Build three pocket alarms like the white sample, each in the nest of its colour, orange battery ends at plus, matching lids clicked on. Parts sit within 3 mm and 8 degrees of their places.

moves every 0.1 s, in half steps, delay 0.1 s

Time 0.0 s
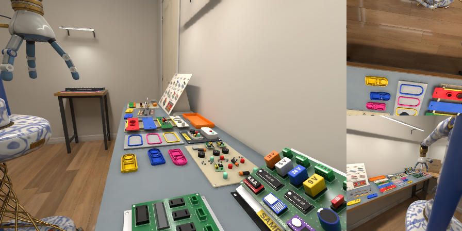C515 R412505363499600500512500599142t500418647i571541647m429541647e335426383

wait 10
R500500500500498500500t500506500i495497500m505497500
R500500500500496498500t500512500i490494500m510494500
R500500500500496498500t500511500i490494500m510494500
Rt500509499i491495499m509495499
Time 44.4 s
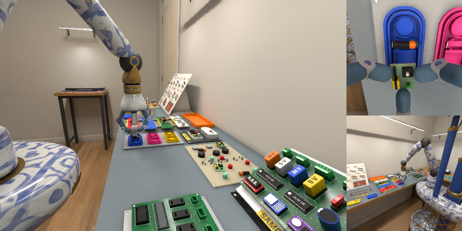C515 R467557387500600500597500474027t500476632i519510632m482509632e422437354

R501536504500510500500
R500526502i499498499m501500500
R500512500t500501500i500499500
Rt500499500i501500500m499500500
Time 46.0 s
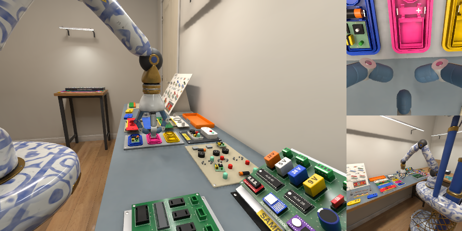C515 R490556379499600500595501469026t500478631i518511631m482510631e435441355

R603500464
R603500464500498498500
R603500464
R597502467
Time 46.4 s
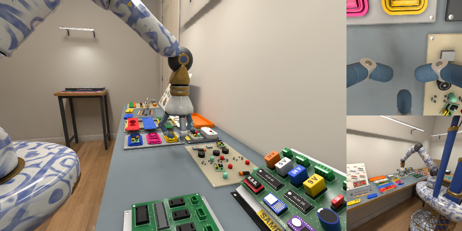C515 R513556372499600500596501471029t500477633i519511633m481511632e449449355

R570514476500498498500
R542524486e529532506
R518518493e512518509
Re501504504
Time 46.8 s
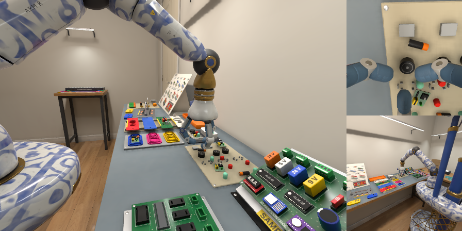C515 R526559367500600500596501472029t500478633i519511633m481511632e457456355

hold
hold
R491480504500496500500t500503500i498499500m502499500
R476462509500492500500t500505500i496498500m504498500
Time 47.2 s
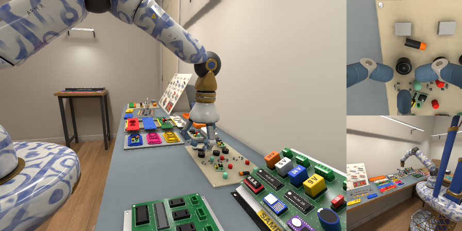C515 R526559367500600500596500472029t500478633i519511633m481511632e456455355

R445462519500486500500t500505500
R419474528498480500500t500504500i496497500m504498500
R403486533498476500500t500504500i496497500m504497500
R399496536500474502500i496497500m504497500
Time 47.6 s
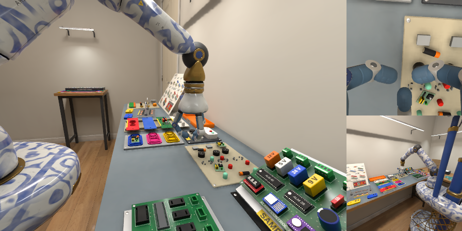C515 R513552372501600500599499484018t500483633i515508633m485509632e444445354

R399500536500472502500t500504500i495498500m504497500
R401500537500470502500t500504500i495498500m504498500
R399500536500470502500t500504500i495498500m504498500
R399500536500474502500t500505500i495497500m504498500
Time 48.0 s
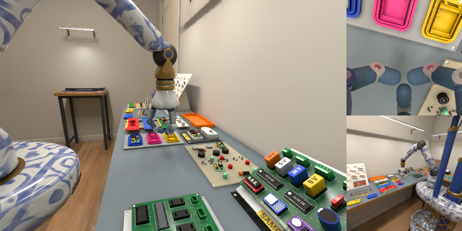C515 R491552380501600500600499505007t500488633i509506633m490506633e432438351

R401500535500476502500t500505500i496497500m504498500
R408504532500478502500t500505500i496497500m504498500
R432516525500484502500t500501499i498499499m501499499
R460524514500490500500t500503498i495497497m504498497
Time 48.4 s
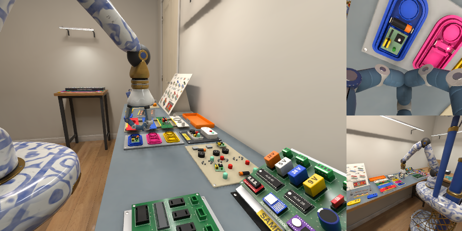C515 R470553387501600500597499523000t500492634i506504634m493504634e424435349

R484518507i495497496
hold
Rt500503498m504498498
hold
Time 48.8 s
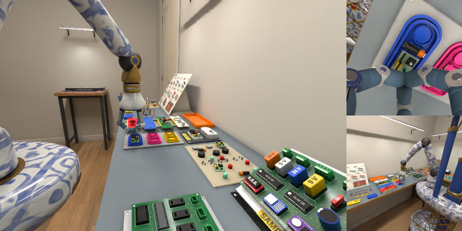C515 R467556388501600500597499526000t500493633i506504634m493504633e423435350

R500502500
R500520500
R502536502
R502534502
R500522500
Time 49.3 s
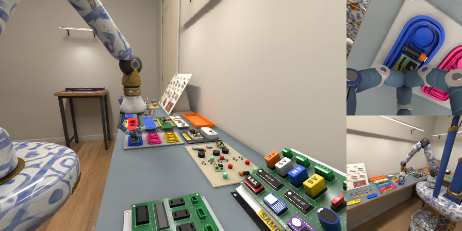C515 R467561388500600500597500526000t500493633i506504634m493504633e426438354

R498512498
R500504498
Rt500510493i486492488m513492489
R501504496t500517486i478487477m522488478
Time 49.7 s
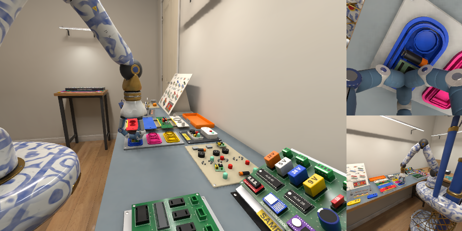C515 R467563388501600500597499526000t500493632i505504633m493504633e426438354

Rt500520482i474485470m526485471
R501502496m525486472
Rt500519483i475485471
R500500498
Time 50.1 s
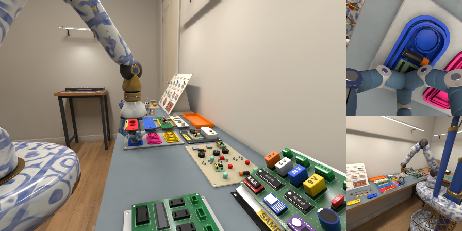C515 R467563388500600500597499526000t500494631i505503632m494503632e426438354

R500488498
R500474498
R500466502
R499466504
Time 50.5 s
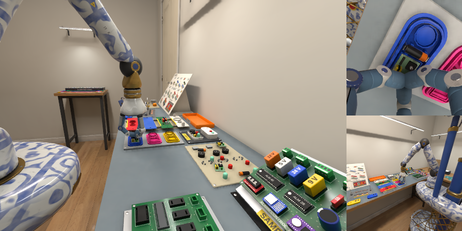C515 R467558388501600500597499526000t500494631i505503632m494503632e425436351

R500480502t500518485i477486474m523487475
Rt500514488i480489480m519489481
R500500500t500510492i485492486m514491487
Rt500506495i490495491m509494491
R502496498t500503497i493497494m506495494
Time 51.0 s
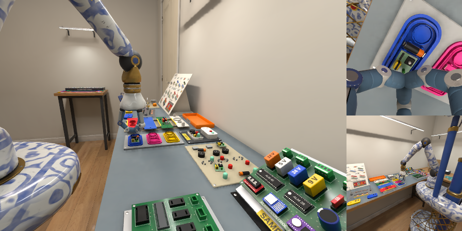C515 R467556388500600500597500526000t500494632i505503632m494503632e424435350

R515484495500504502500t500498498i498500496m500498496
R533474488500508502500t500488501i508506499m491504499
R560482478500514500500t500482503i515510501m485508501
R586494469500520500500t500485502i515509502m486508502
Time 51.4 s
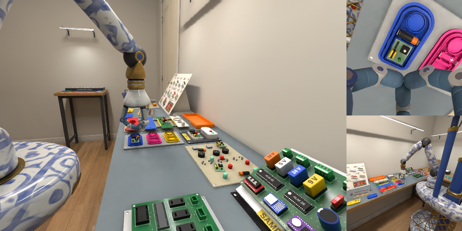C515 R474552385500600500598500520014t500483632i511508631m487506631e426435349

R599498465500524500500
R601500464500526500500t500499499i504502500m497502500e545524520
R599500463500528498500i501500500m500501500
R601500464500530498500t500501500i500499500
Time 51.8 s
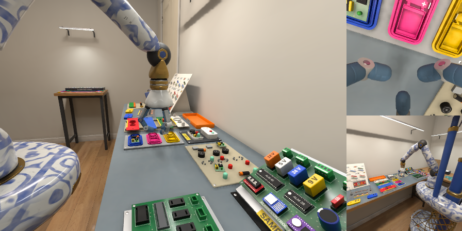C515 R496552378499600500600501500033t500476632i521513633m478511632e436441352

R602500462500528498500
R599502463500526498500t500501500m501500500
R597510465500526498500i499499500
R588520469500522500500
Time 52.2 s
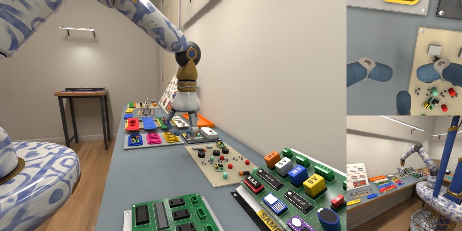C515 R518553370500600500598501479031t500477632i520512633m479511632e450449354

R560530478500516500500t500501500i499499500m501500500
R529536490500510498500
R509524496
hold
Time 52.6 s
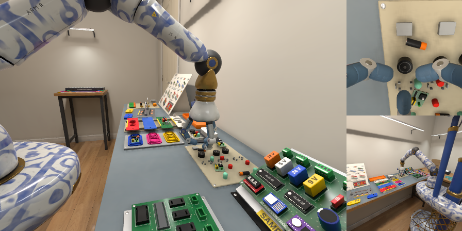C515 R526559367499600500596501471029t500478632i520512633m480511632e457456355

hold
hold
hold
R500518502
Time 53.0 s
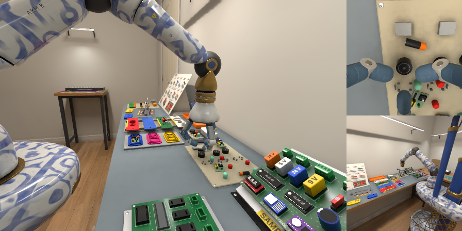C515 R526559367500600500596500472029t500478632i519512632m480511632e457456355

R500534502
R500536500
R500528500t500502500i498498500m502499500
R500516500t500504500i496497500m504498500
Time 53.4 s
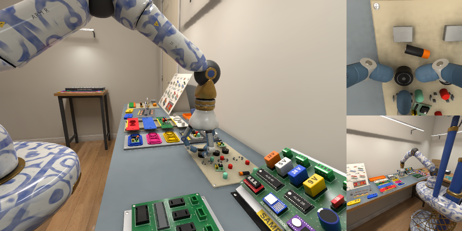C515 R526566367500600500596500472029t500478632i519511633m480511632e459459356

Rt500504500
Rt500504500i496498500m504498500
Rt500504500i496498500m504498500
Rt500499499i499499499m501499499
Rt500501498i496498497m503498498
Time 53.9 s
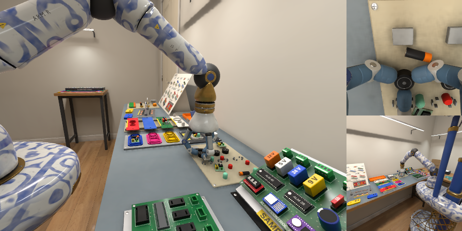C515 R526567367500600500596500472020t500482633i516509633m484509633e460459356

hold
R500496500t500503499i496498498m504498498
R500478500
R496456501500498500500
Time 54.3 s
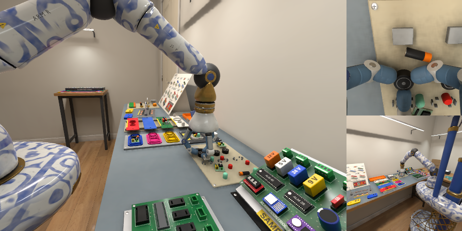C515 R526566367500600500596500472020t500482632i515508632m484509632e459458356

R473438513500488500500
R450432526500474500500
R424452539498464500500
R409478546498458500500
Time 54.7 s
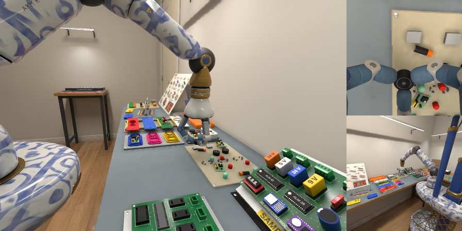C515 R519553371501600501599499485020t500482632i515508632m484509632e449448354

R404494552500452502500
R402498551500450502500
R402500551500448502500
R401500553500448502500e451480502
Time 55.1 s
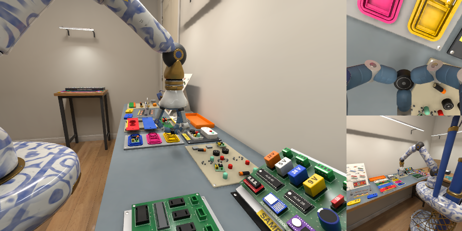C515 R498552382501600500598499521020t500482632i515508632m484509632e437441352

R401500553500450502500
R402500551500452500500
R404500550500456500500
R410504549500460502500
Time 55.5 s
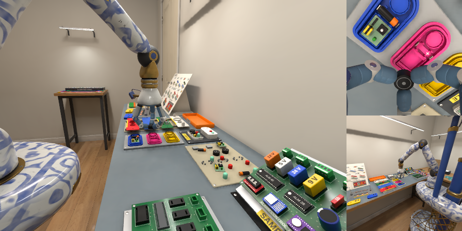C515 R476552393501600500583499555020t500482632i515508632m484509632e427437352

R433518537500472502500
R461528521500482502500
R484520509
hold
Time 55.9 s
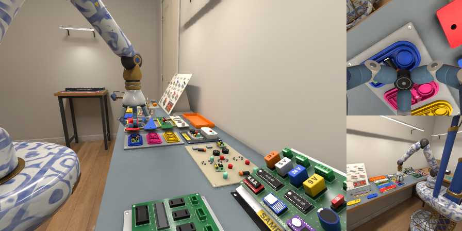C515 R464556400500600500571500570020t500482632i515508632m484509632e425438355

hold
hold
hold
R500520500
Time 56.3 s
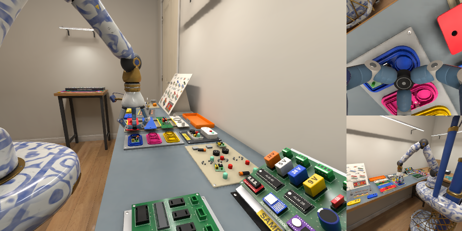C515 R464556400500600500571500570020t500482632i515508632m484509632e425438355

R500538500
R500538500
R500526500t500501500i497498499m503498499
R500512498i499499500m501499500
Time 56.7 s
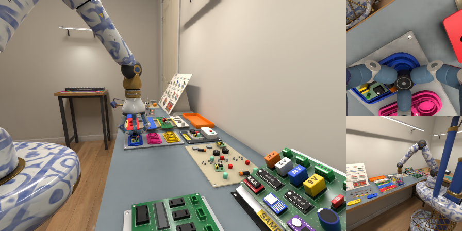C515 R464564400500600500571500570020t500482632i515508633m484509632e427441359

Rt500499500i501500500m499500500
Ri501501500m499501500
R500500500t500498499i502501499m498501499
Rt500497499i502501499m498501499
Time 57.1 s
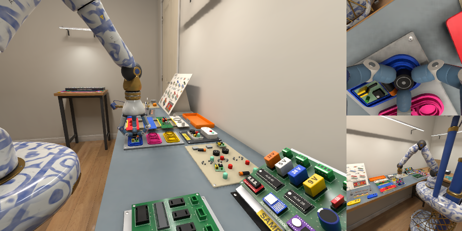C515 R464564400500600500571500570023t500480632i517509633m483510632e428441359

Rt500498500
Ri502502500m499501500
R500496500m499501501
R500480498
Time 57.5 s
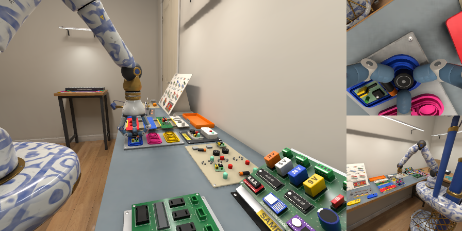C515 R464564400500600500571500570027t500478632i519511632m481511632e428441359

R507462495500498500500t500503500i498499500m502499500
R538460485500496500500t500502499i498499499m502499499
R573470474500494500500t500503499i496498498m504498498
R592484468500492500500t500499500i500500501m500500501
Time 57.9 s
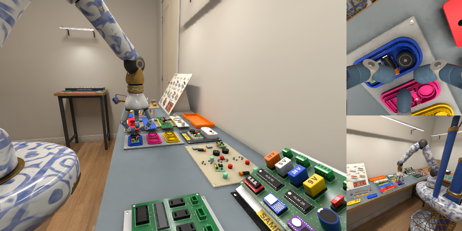C515 R472556397500600500569500572023t500481632i517510631m483510632e429439354

R599494465500492500500t500501499i498499499m502499499
R599500463500490498500t500501501i500500501m500500501
R599502463498488498500t500501500i498499499m502499499
R599500463498488500500t500502500i497498499m503498499
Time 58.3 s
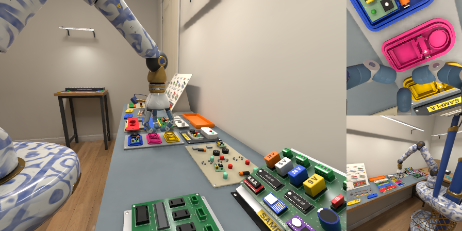C515 R493556390500600500563500577021t500481632i516509632m484509632e440443353

R601498464500490500500t500500501i500500501m500500501
R601498464500490498500
R599500463500490498500
R597502465500492498500e554540497
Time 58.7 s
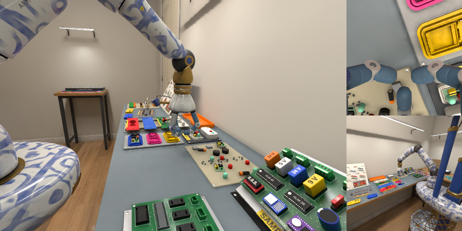C515 R515556382499600500557501582020t500482633i515509632m485509633e453450351

R591506466500492498500
R564516477500494498500
R537526487500496498500
R515518495
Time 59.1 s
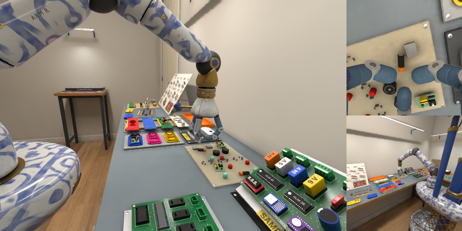C515 R530559377499600500553500585020t500482633i516509633m484509633e463459350

hold
hold
R500500500
R500504500
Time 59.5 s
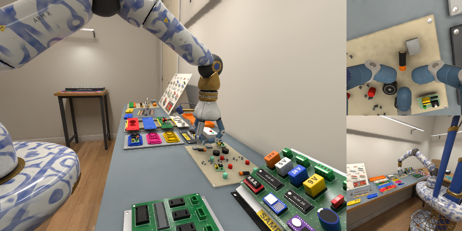C515 R530560376500600500553500585020t500482633i516509633m484509633e463459350

R500518500
R498530500
R500534500
R500528500
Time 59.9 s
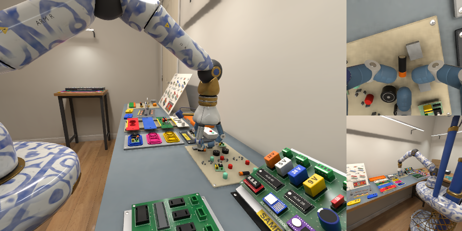C515 R530566376500600500553500585020t500482633i516509633m484509633e465461351

R500516500
hold
hold
Rt500503500i498499500m502499500
Rt500505500i496497500m504498500
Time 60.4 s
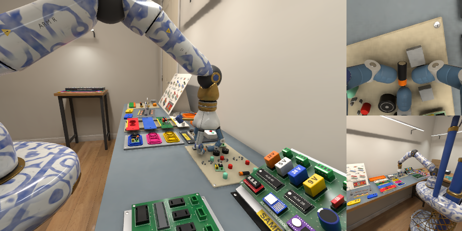C515 R530568376500600500553500585020t500482633i516509633m484509633e465462351

Rt500505500m504497500
Rt500505500i496497500m504497500
Rt500505500i495498500m505497500
Rt500500499i499500500m502499500
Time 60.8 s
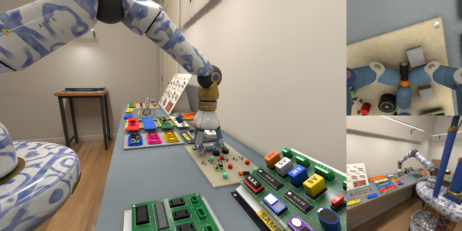C515 R530568376500600500553500585010t500487633i512507633m488506633e465462351

Rt500501498i497498498m503499498
Rt500502497i496497496m504498496
R500498500t500504498
R500482500m503498498
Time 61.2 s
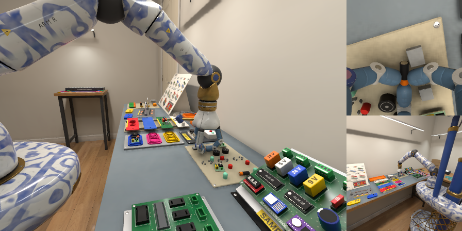C515 R530568376500600500553500585008t500487632i511507633m490506632e465462351

R496462501t500503499
R480444508500496500500
R461436519500492500500i497496498
R438452532500488500500
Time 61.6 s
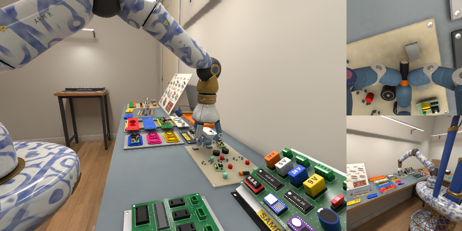C515 R528559378500600500552500586008t500488633i511507632m491505632e460455350

R420476543500486500500
R413492545500484502500
R411496545500482502500m501500499
R413498547500482500500m501500500
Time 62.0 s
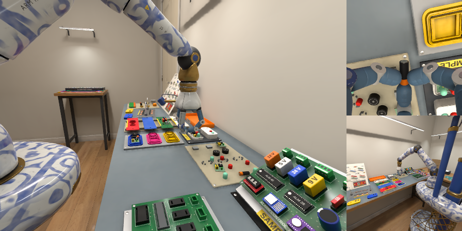C515 R511554386500600500542499591008t500488633i511506633m491505632e449447352

R413500547500482500500i498497497m500500501
R413502545500484502500
R418504542500486502500m501499499
R441510531500490502500
